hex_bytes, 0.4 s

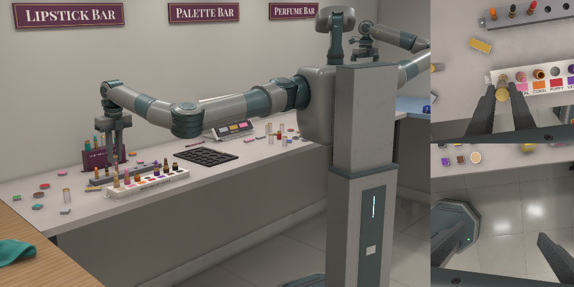R 734 313 2262, 0 100 0, 89 0 45, 128. L -391 479 1607, -8 99 9, 75 0 67, 24. Base. Camera 622, -1 26 97, 100 3 0

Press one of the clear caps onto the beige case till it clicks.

8008008008008008000007D17FA90A800800800FF0800800800
